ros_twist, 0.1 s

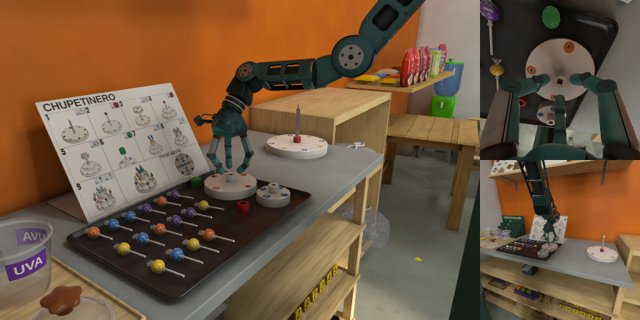R 455 316 890, 0 -1 -100, 9 -100 1, 39, tips 0 -28 152, 24 14 152, -24 14 152. Base. Camera -361 793 1237, 80 -50 -33, -53 -85 -1

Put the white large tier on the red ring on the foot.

twist: {linear: {x: -0.001, y: 0.001, z: -0.072}, angular: {x: 0.00, y: 0.00, z: 0.00}}
gripper: {position: 0.039}
thumb: {thumb_x: 0.000, thumb_y: 0.000, thumb_z: 0.000}
index: {index_x: 0.000, index_y: 0.000, index_z: 0.000}
middle: {middle_x: 0.000, middle_y: 0.000, middle_z: 0.000}
cmd_vel: {linear: {x: 0.000, y: 0.000}, angular: {z: 0.00}}
